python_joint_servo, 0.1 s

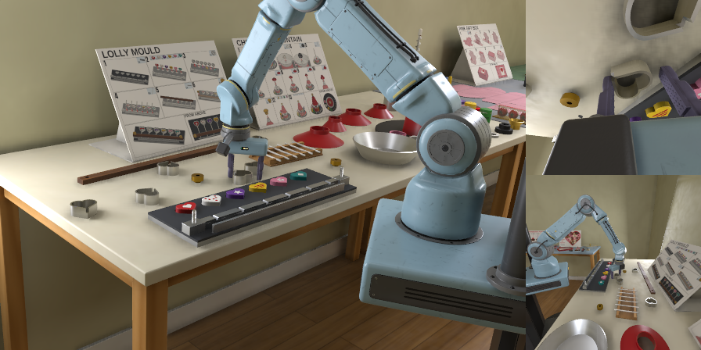R joints 16 46 -8 104 3 35 37, 538 -187 800, 0 0 -100, -98 -21 0, 58. Torso joints 490. Base. Camera 145 1149 1303, 22 -91 -34, -96 -26 7
arm.servo_j([0.277, 0.811, -0.138, 1.816, 0.049, 0.616, 0.647])
arm.gripper.move(0.058)
torso.move(0.490)
base.move(0.000, 0.000, 0.000)

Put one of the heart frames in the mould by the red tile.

arm.gripper.move(0.041)
